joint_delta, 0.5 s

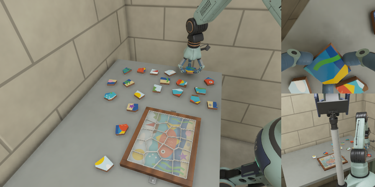R joints 45 40 95 6 37 -149, 362 -398 40, 1 -6 -100, -17 98 -6, 49, tips 0 -33 138, 28 16 136, -28 16 137. Torso joints 276. Base. Camera 315 467 580, 29 -71 -64, -94 -33 -5

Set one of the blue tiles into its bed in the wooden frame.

R383405669484425602485t500506497i492497498m510495496 B500500500
